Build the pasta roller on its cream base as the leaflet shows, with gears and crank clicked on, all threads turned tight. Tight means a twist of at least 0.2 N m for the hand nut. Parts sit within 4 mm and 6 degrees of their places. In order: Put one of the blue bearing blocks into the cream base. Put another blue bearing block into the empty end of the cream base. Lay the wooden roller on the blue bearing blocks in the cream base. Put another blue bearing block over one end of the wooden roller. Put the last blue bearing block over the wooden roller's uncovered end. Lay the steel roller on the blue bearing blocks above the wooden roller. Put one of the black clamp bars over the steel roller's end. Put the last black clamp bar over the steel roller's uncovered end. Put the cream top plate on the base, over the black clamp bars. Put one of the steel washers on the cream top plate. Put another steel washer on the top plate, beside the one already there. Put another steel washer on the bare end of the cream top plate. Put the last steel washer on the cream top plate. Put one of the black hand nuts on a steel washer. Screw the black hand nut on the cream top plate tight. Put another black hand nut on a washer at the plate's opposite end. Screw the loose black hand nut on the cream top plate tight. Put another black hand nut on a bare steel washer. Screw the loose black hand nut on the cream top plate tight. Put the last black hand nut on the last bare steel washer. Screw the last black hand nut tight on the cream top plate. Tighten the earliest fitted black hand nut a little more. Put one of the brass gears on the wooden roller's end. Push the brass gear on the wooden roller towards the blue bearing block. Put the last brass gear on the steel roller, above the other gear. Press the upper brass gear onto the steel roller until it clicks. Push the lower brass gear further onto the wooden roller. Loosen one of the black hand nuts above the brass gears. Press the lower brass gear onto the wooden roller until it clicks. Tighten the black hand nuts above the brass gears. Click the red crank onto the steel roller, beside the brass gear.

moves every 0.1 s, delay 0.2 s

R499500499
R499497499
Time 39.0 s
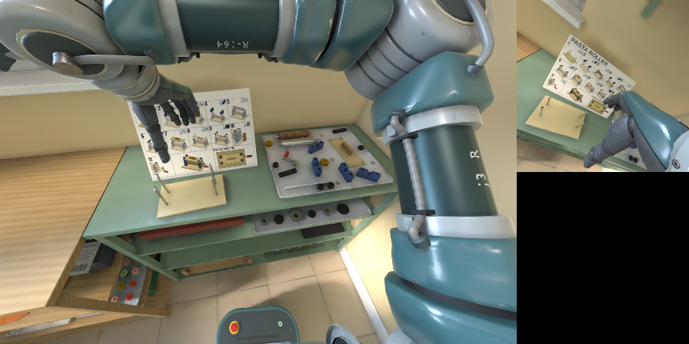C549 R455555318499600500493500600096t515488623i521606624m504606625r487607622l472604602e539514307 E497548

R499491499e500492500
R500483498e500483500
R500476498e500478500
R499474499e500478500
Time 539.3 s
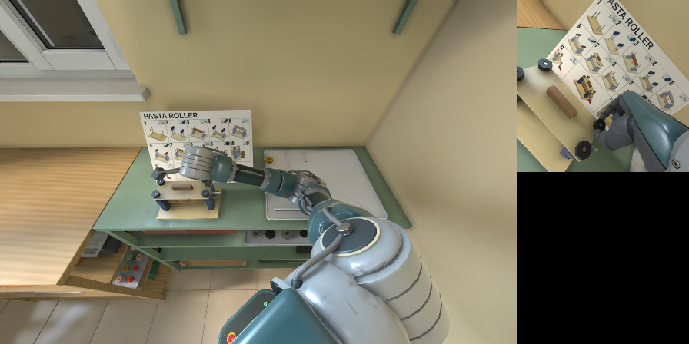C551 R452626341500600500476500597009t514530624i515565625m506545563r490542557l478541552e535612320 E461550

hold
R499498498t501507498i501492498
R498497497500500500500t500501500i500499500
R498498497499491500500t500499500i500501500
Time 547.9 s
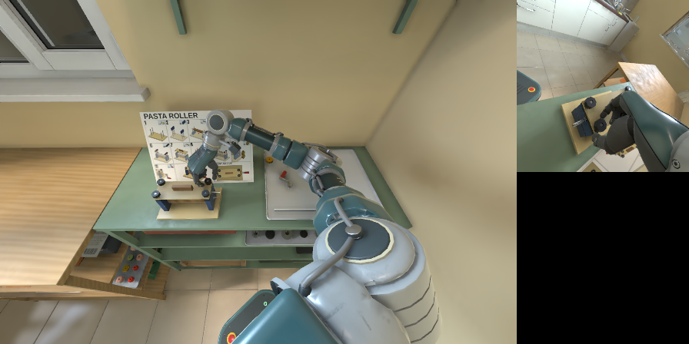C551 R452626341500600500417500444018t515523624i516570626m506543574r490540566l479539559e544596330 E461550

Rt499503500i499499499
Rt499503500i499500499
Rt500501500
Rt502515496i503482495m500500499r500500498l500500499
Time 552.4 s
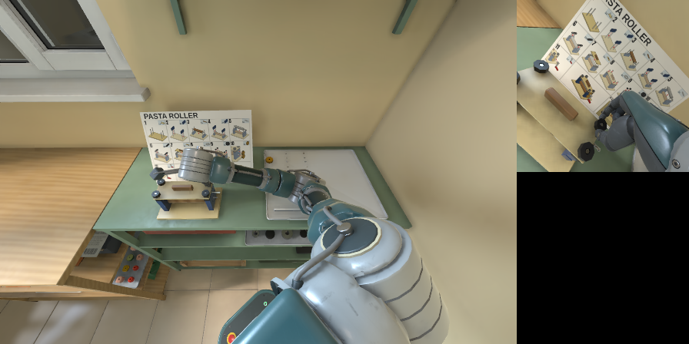C551 R452627341499600500477499597007t512532623i516563625m506545563r490543556l478542551e535611321 E461550

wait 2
Rt515541477i509459477
hold
Rt510525490i504475490
Rt500503499i500497499
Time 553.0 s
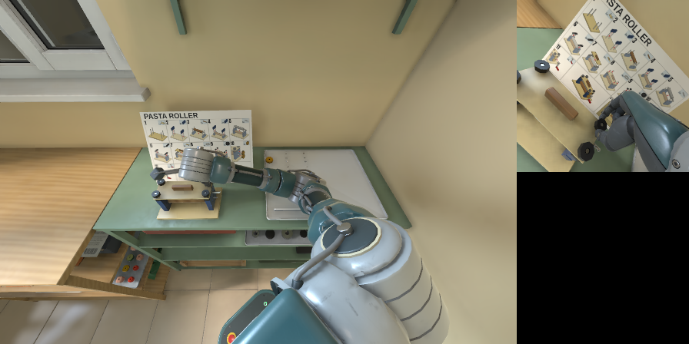C551 R452627341499600500477499597007t512532623i516563625m506545563r490543556l478542551e535611321 E461550

Rt499499500i499501500
R498500498t498499500i497502500
Rt500499500i499502500
Rt501499500i500502500
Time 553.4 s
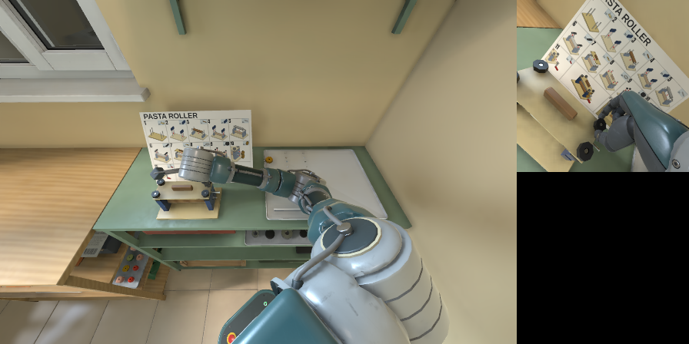C551 R451627341499600500477499597010t512530624i517565625m506545563r490543556l478542551e534611321 E461550

Rt502493500i499507500m500499504r500499502l500499501
Rt503493500i499506500m500499507r500500504l501498505
Rt502495500i499503500m500499507r500499505l500499503
Rt501499500i499499500m500500506r500499503l501498505
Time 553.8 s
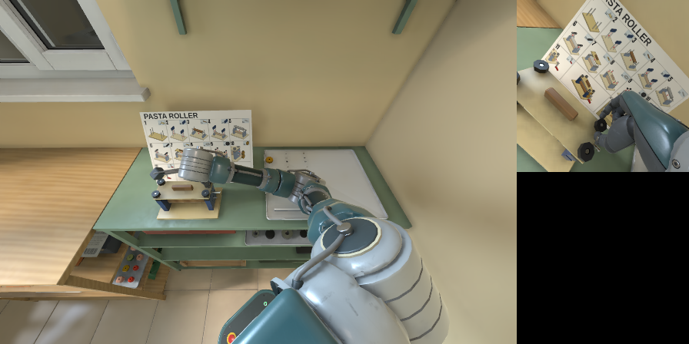C551 R452627341499600500478499597017t513525624i516570625m506544565r490542557l478541552e534611321 E461550

R500498499m500500504r500497504l500499504
R500496500500501499500
R500496500500492499500m500500502r500499503l500500502
R500498499500473499500r500500502
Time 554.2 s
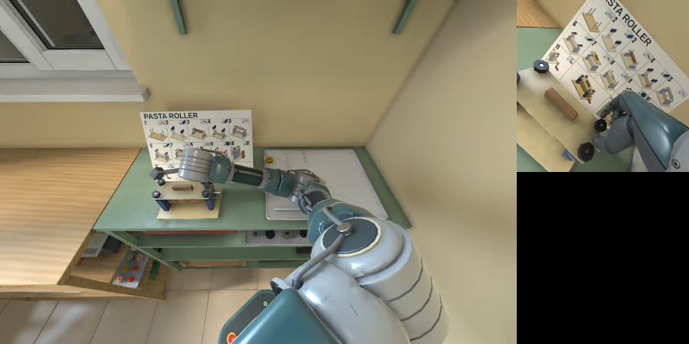C551 R452626341499600500478500597020t514522624i515571625m506543573r490540563l478539558e534611321 E461550

R501500499499458499500l501500501
R501500498499452499500r500500502
R500500498499451500500
R500500498499451500500t501500501
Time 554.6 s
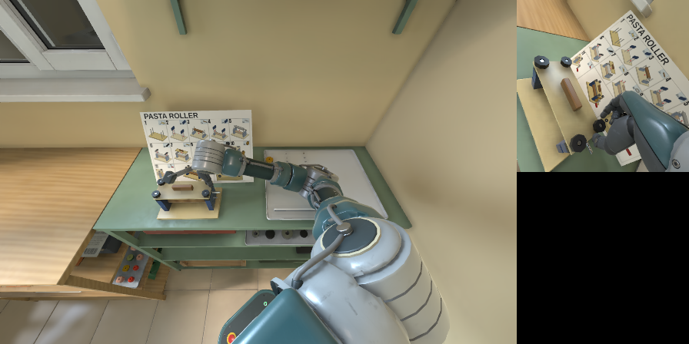C551 R452626342501600500439501579019t514522624i515571625m506543574r490540565l479539559e542607323 E461550

R500499499499452501500
R500499500498452501500
R500499499498451500500
R500499499499451500500
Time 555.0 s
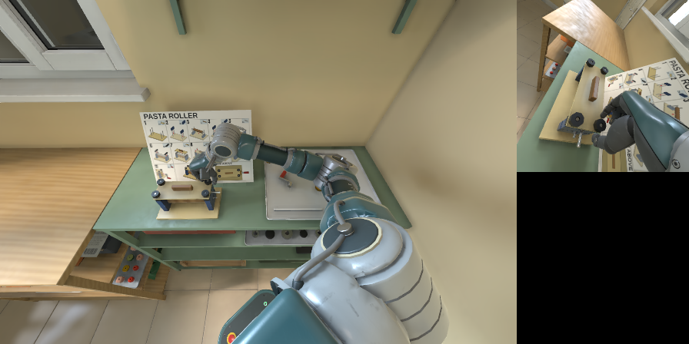C551 R452626342501600501402501520019t515522625i515571625m506543574r490540566l479539559e553599326 E461550

R499499499499452501500
R500498500499452501500
R500498499499460500500
R500499499500479500500
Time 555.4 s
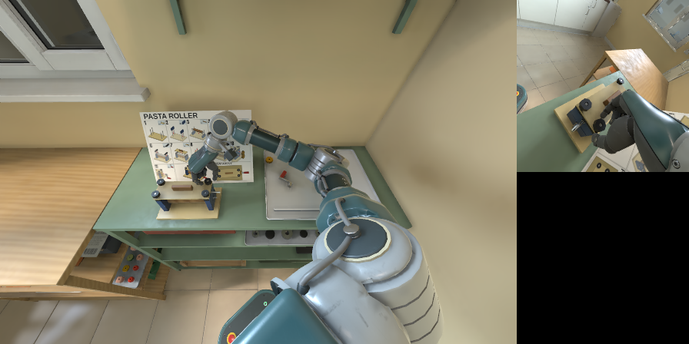C551 R451626342500600500413500451019t515522625i515571625m506543574r490540566l479539559e547596329 E461550

hold
hold
hold
hold
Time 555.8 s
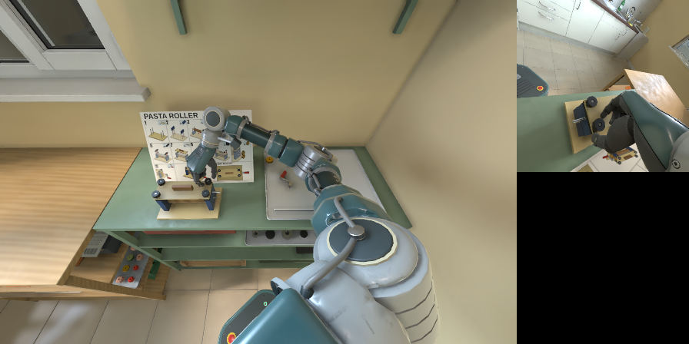C551 R452626342500600500430500429019t515522625i515571625m506543574r490540566l479539559e539595331 E461550

hold
hold
hold
R500500497
R500501497500502500500t500504500i500497500
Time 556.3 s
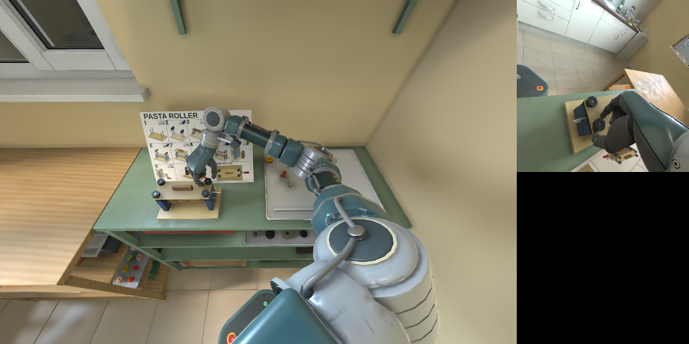C551 R452626342500600500430500429019t515522625i515571625m506543574r490540566l479539559e539595331 E461550

R500501497500513500500t500506500i500495500
R500500498500522500500t500506500i500495500
R501499498500517500500t500506500i500495500
Rt500506500i500495500
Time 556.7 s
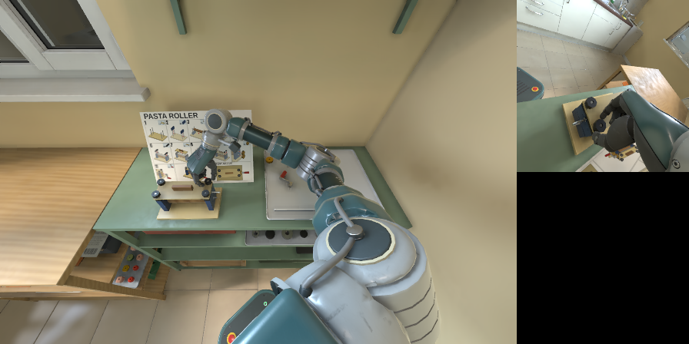C551 R452626341500600500421500438014t515526625i515568625m506543574r490540566l479539559e541595330 E461550

Rt500502499i500498499
R499500499500499500500t502518494i503482494m500501499r500501498l500500499
Rt504534484i506467484m500500497r500500497l500500497
Rt506544476i509459476
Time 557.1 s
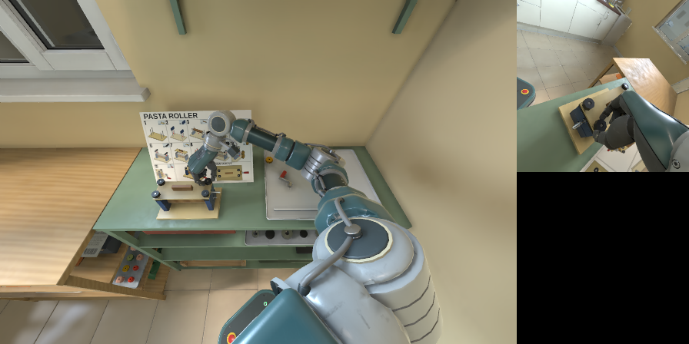C551 R452626341500600500415500447010t515529625i515565625m506543574r490540566l479539559e544596330 E461550

R500499498t505543476i508459476m500500497r500500497l501500497
Rm500500497r500500497
R499499498500501500500m500500497r500500497l501501498
R499499497501507500500t504542477m500500497r500500497l500500498
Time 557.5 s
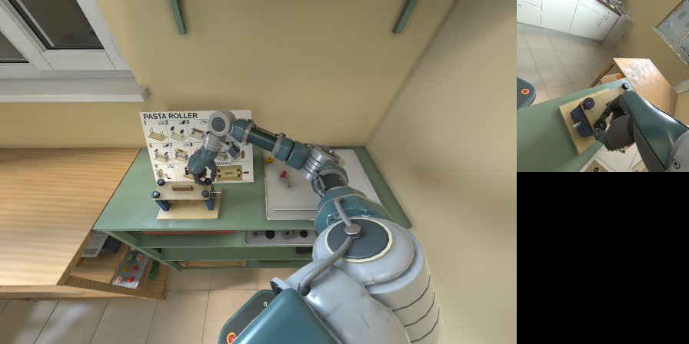C551 R452626341500600500416500446007t516532624i515564625m506544570r491540562l479539556e544596330 E461550

R499499497501514500500
R499499497500518500500m500500497r500500497l500500498
R499499498500519500500
R499499498501519500500t508542477m500500497r499501498l500501498
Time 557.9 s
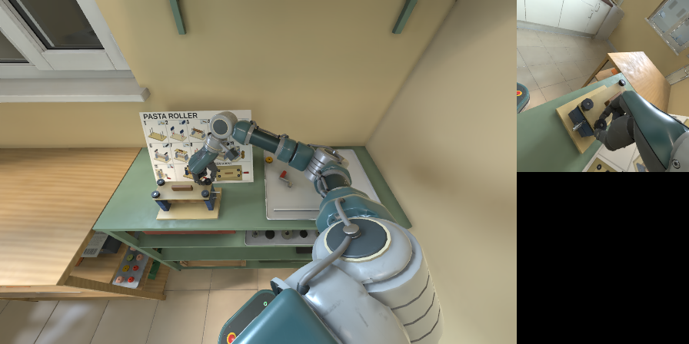C551 R452626341500600500409500458007t514532624i516564625m506544567r491540559l479539554e546596329 E461550

R498499499501519500500
R498499499501519500500t512542477m500501498l500501499
R498499500501519500500t514542477r500502499l500501499
R499499500501519501500
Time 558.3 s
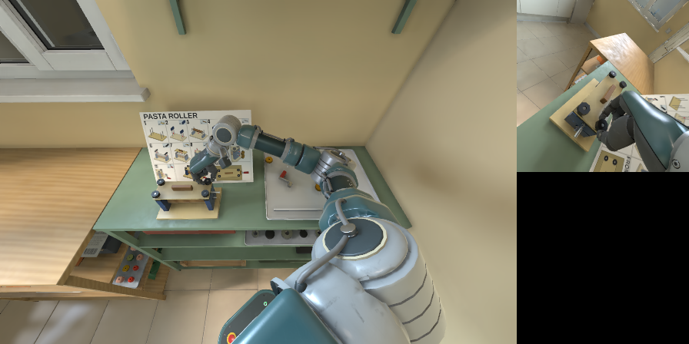C551 R452626341501600499401500485006t508532623i517563624m506544564r490540557l479541552e551596328 E461550

R499498500501519501500t517542476
R499498501501519500500
R499498501501520500500t521542477i507461478r500501499
R499498501501520500500
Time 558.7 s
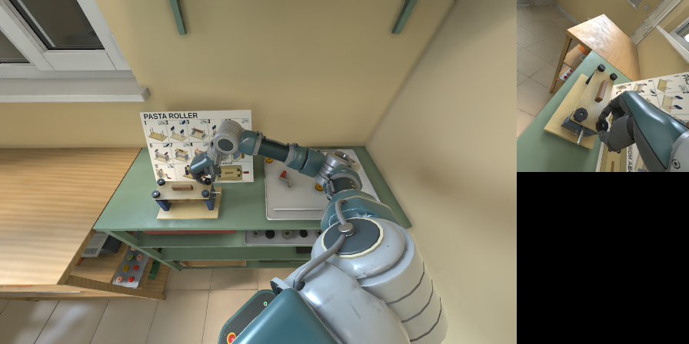C551 R452626341500600499401500511005t504533622i518562624m506545563r490542556l478541551e554597327 E461550

R500498502501520500500t525542476
R500498502501520500500
R501498502502519500500t527543475i506464479
R501498502502515499500
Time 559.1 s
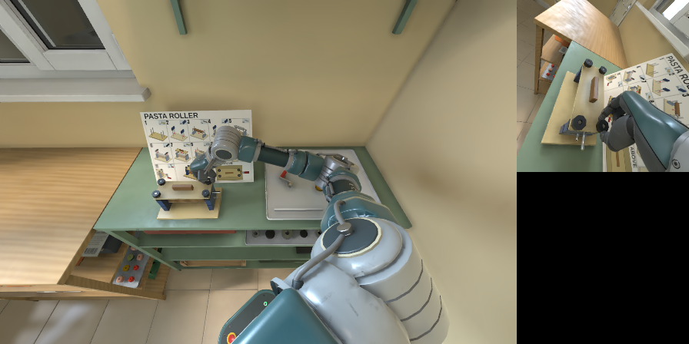C551 R451626341500600499407500538004t502533622i518560624m506545563r490543556l478541551e554599326 E461550

R501497502501511499500
R501497502501508499500
R502498502501508500500
R502497502501508500500
